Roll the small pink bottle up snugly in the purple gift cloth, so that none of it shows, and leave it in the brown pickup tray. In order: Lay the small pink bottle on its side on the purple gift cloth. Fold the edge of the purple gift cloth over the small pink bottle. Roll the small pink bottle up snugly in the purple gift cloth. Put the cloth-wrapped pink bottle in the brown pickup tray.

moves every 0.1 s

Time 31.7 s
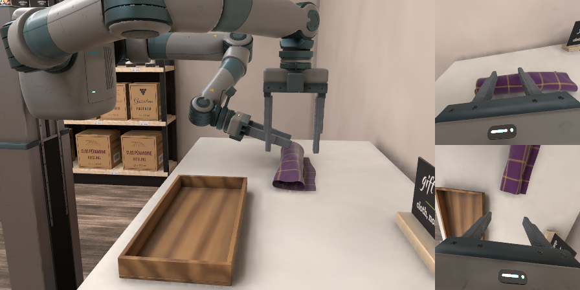C514 R541554451500600500599500483090e469481406 L553565514594531484483500401060e518499591

L516514499
L526508497
L537508495
L545511494
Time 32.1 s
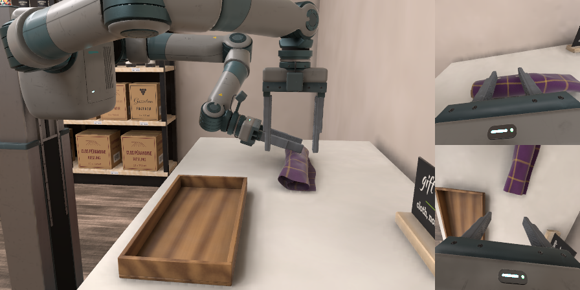C514 R541554451500600500599500483090e469481406 L563567512594530484484500401060e518500591

L550512493e500502499
L550512493
L550513493
L549513493
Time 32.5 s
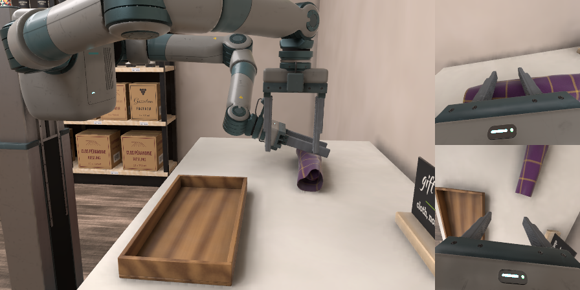C514 R541554451500600500599500483090e469482406 L580570509594530484484500401060e518501590

L544506495
L535496496
L523479500e501484499
R500498504e504499504 L511463506500500501500e501472507
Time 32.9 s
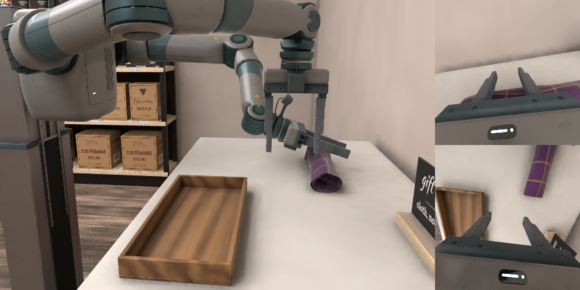C514 R541555451500600500599500483090e469482406 L592568508594531484483500401060e517501589

R507500518e514499515 L498461524500499504500e501465524
R516502534 L489467543501498507500
R524505549 L484478558501497510500
R529506556 L482484565501497512500
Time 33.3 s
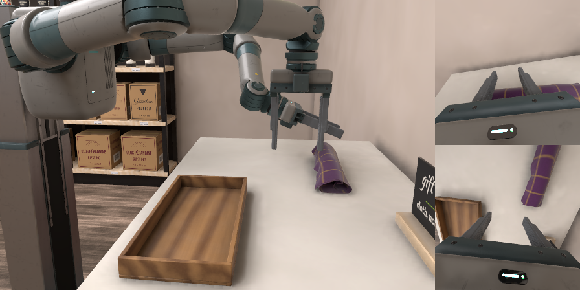C514 R547555462499600500599501483090e475481413 L589558522591539487486500401060e517489601

R530506558 L480487566501496513500
R529506558 L479488566501496513500e487470557
R528505558 L478488566501496512500e483469557
R528505558 L478488566502496512500e480471557
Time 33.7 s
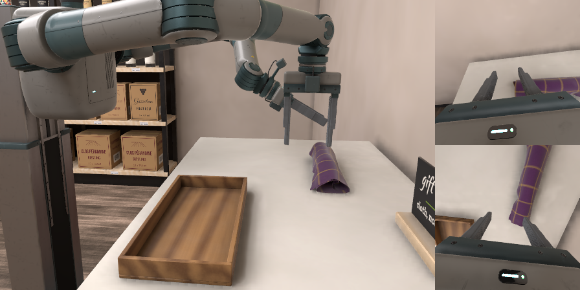C514 R558558481499600500599501483090e487483430 L582554544585552491490499401060e514478621

R529505558 L479489563502497512500e478476554
R529506558 L482490557501497511500e478480547
R528506555 L487493539501497508500
R525505549 L493496520
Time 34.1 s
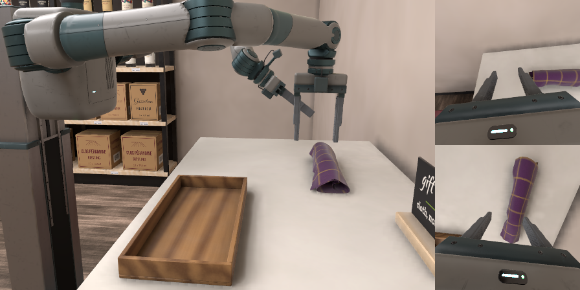C514 R568560501499600500599501483090e496486452 L577551561579561494493499400060e506470638

R517503533
hold
hold
hold
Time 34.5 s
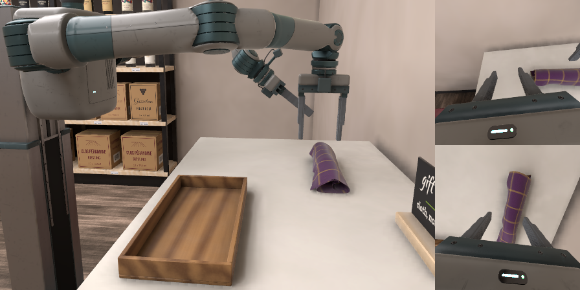C514 R571561507499600500599501483090e498488463 L577551562578562495494500400060e506469638

hold
hold
hold
hold
R498499497 L499499498
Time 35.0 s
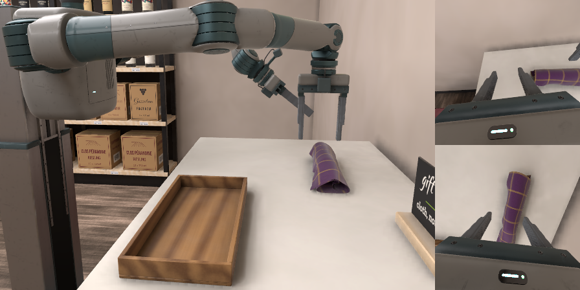C514 R571561507500600500599500483090e498488463 L577551562578562495494500400060e506469638

hold
hold
hold
hold
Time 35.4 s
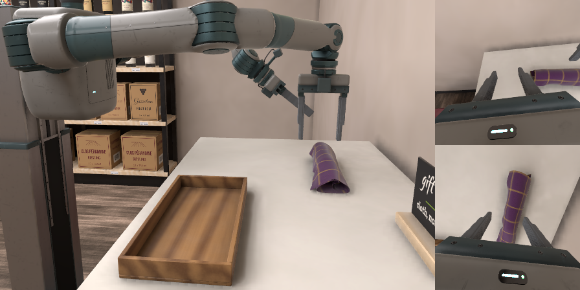C514 R571561506500600500599500483090e498488462 L577551562578562495494500400060e506470638

R505511498
R511524497500500500497
R512537497
R509540498 L499499499
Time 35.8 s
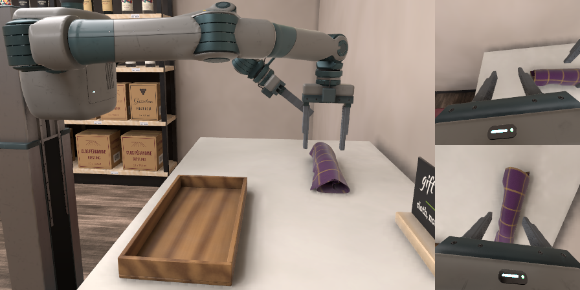C514 R575569506499600500599501483087e499493467 L577551562578562495494500400060e506470638

R504539498
R500534499 L498498499
R499523498
hold
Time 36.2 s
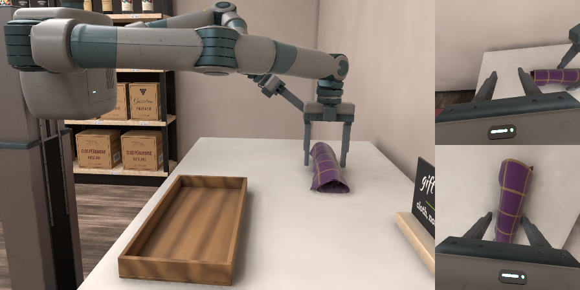C514 R576580506499600500599501484087e499500469 L577551561578562495494500400060e506469638

hold
R498499500500500499460
R498499500500500500460
R498499499500500500460
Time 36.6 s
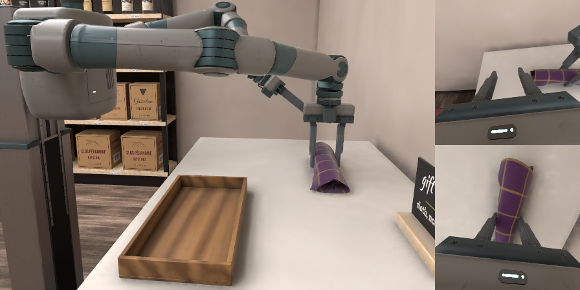C514 R576580506500600499599500483055e499501469 L577551562578562495494500400060e506469638

R498499499500500500460
R498497499500500500490
R497488498500500500490
R497476496500500500490
R497462495
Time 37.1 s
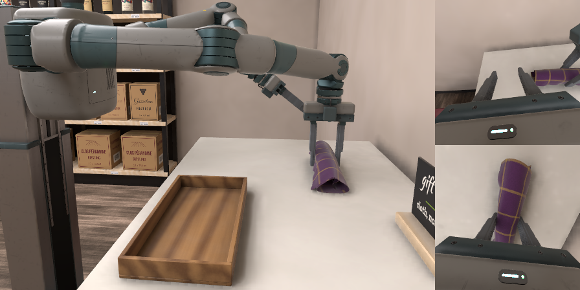C514 R576578505499600499599500484055e499499468 L577551562578562495494500400060e506469638

R497453494
R497455494
R497461495
R498475496
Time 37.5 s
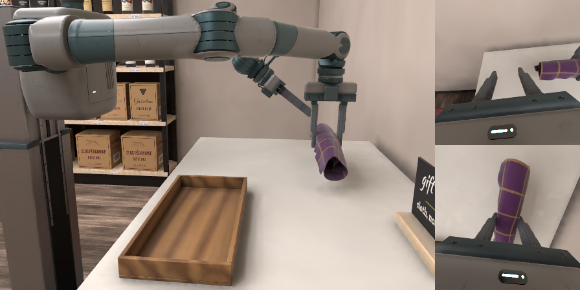C514 R575564504500600499599500484055e499491466 L577551562579562495494500400060e506469638

hold
hold
hold
hold
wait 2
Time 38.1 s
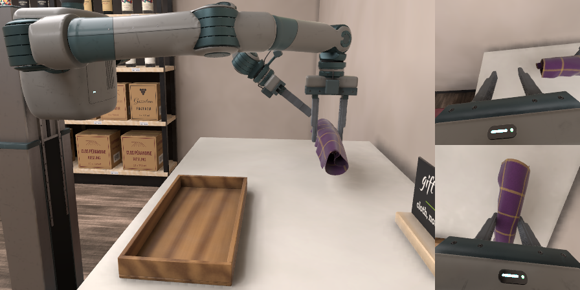C514 R575562503500600499599500484055e499490466 L577551562578562495494500400060e506469638

R497497499
hold
hold
hold
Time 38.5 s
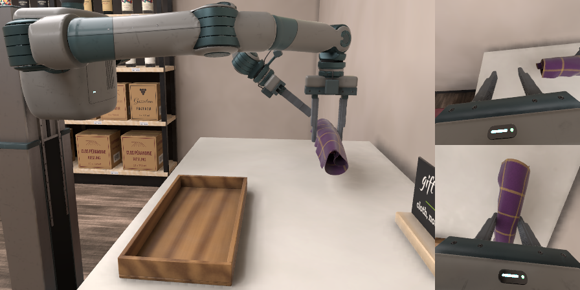C514 R575562503500600499599500484055e498490465 L577551562578562495494500400060e506469638

R484494486
R471490472e489489449
R458487457e482485428
R451486451e476485425
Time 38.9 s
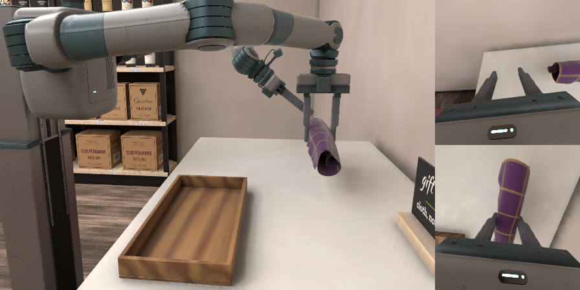C514 R566559494501600499599499484055e495486451 L577551562578562495494500400060e506469638

R448486449501499501500e472486428
R448486450e469488433
R448486450e466490437
R448486450e463492440
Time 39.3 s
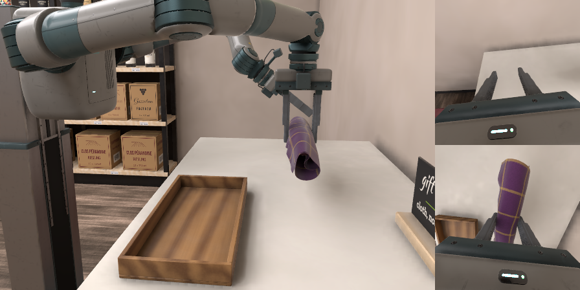C514 R550555477501600500599499484055e485481426 L577551561578562495494500400060e506469638

R448488449e460493443
R448490449500499501500
R448493449
R448495449
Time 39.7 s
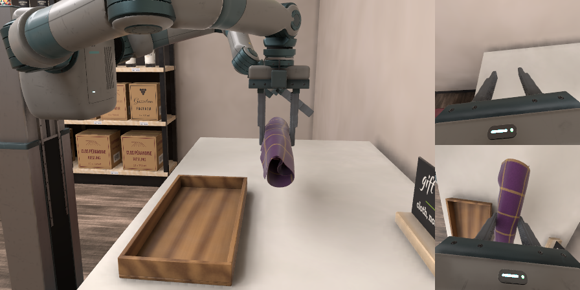C514 R533553460500600500599500485055e470479407 L577551561578562495494500400060e506469638

R449496449
R449498449
R449498450500499500500e448504461
R449499450e443505462
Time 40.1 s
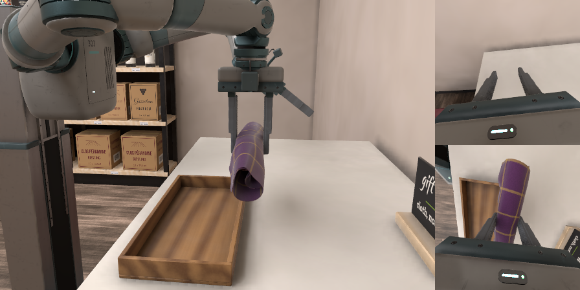C514 R516553443500600500599500486055e452481391 L577551561578562495494500400060e506469638

R450502451e443507466
R452507454
R463521466499499501500
R475534479
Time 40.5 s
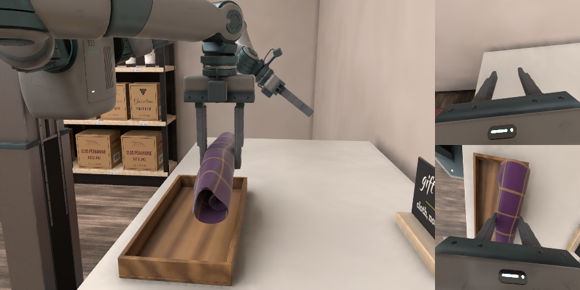C514 R501558428501600500599499487055e432484380 L577551561579562495494500400060e506469638

R484542491
R487541498
R483535502
R478528504
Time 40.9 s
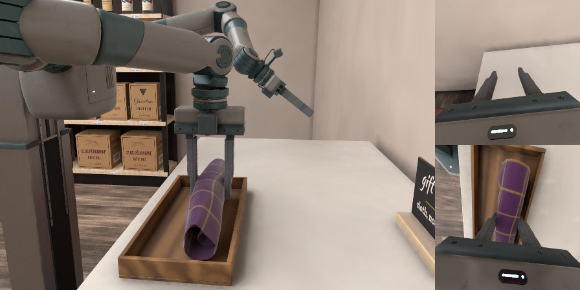C514 R496572427500600499599500487055e429491378 L577551561578562495494500400060e506469638

R478523503e490508496
R482519503e494506498
R489512503e498503499
hold
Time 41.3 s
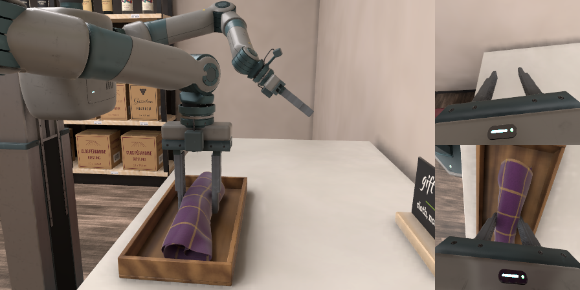C514 R491579428500600500599500487055e425493377 L577551561579562495494500400060e506470638

R497500502
R498498501
hold
hold
hold
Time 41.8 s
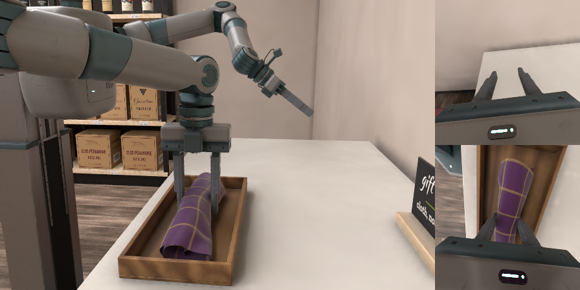C514 R491579428500600500599500487055e425493377 L577551561578562495494500400060e506469638

hold
R500497502
R501497503
hold
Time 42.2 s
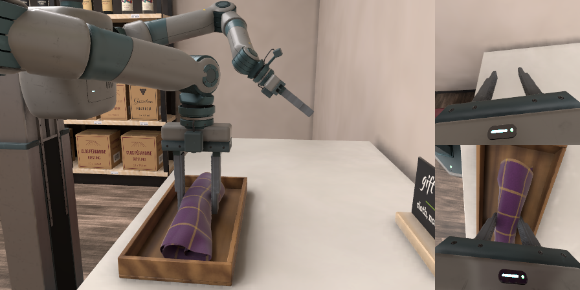C514 R491579428500600500599500487055e426493377 L577551561579562495494500400060e506469638

hold
hold
R499499501500500500521
hold
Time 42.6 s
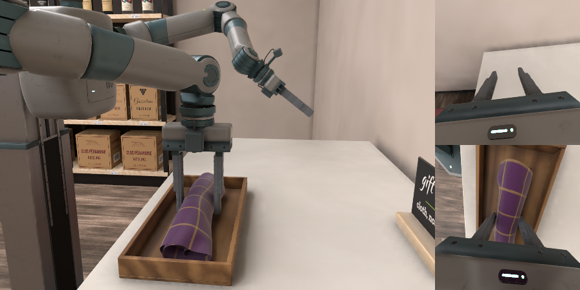C514 R491579428500600500599500487076e426493377 L577551561579562495494500400060e506469638

hold
hold
R499498501
R499487501
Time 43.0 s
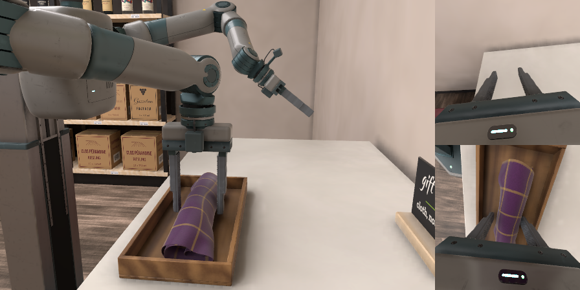C514 R491579428500600500599500487076e426493377 L577551561579562495494500400060e506469638

R499472501500500500492
R500459507
R500453515500500500471
R503462530e520482508
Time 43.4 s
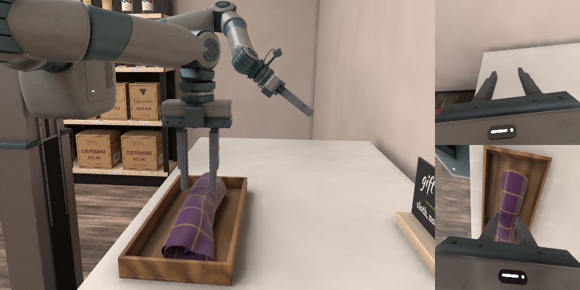C514 R491566431500600500599500487046e426490377 L577551561579562495494500400060e506469638

R505477545500500500477e535484515
R506491556
R507497561500500500492
R505508552
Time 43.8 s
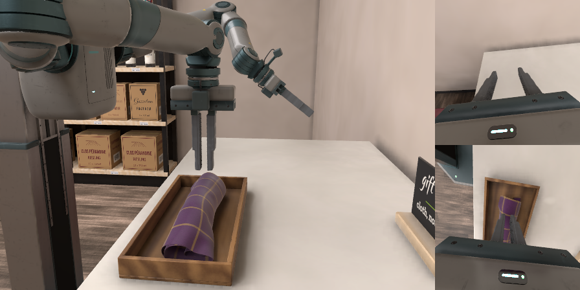C514 R494562449500600499599500487014e439485383 L577551561578562495494500400060e506470638

R503520539
R501529522
R499533508e511514505
R499532499
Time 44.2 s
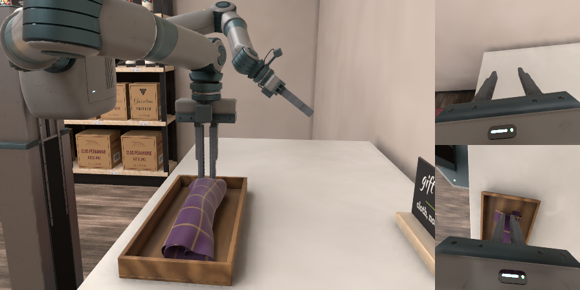C514 R495572456500600500599500487014e448489387 L577551561579562495494500400060e506469638

R499529496
R499510502
R500487508
R500463505
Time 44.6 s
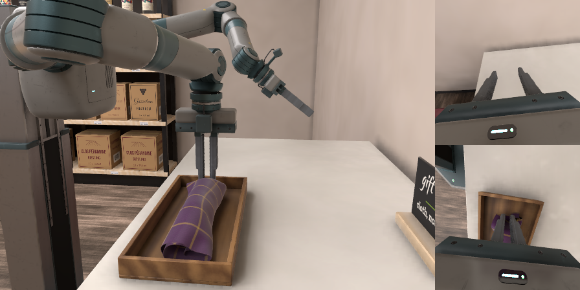C514 R495574457500600500599500487014e448491387 L577551561578562495494500400060e506469638

R498450495
R495457473
R492474452e459491480
R491490437
